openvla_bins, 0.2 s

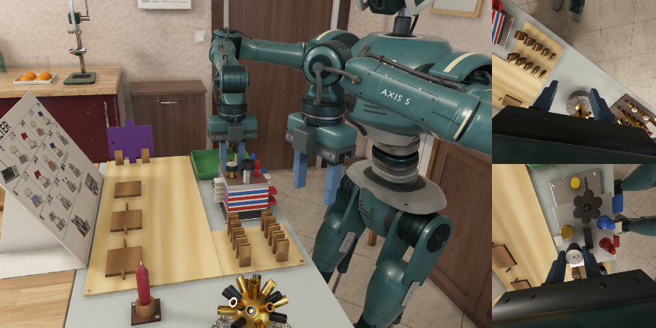R -35 1 967, -3 91 41, 97 -7 23, 30. L 116 41 669, -3 91 41, 58 35 -73, 60. Base. Camera 522, 2 -91 -41

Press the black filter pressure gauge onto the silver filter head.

128 128 128 128 128 128 0 128 128 128 128 128 128 138 128 128 128
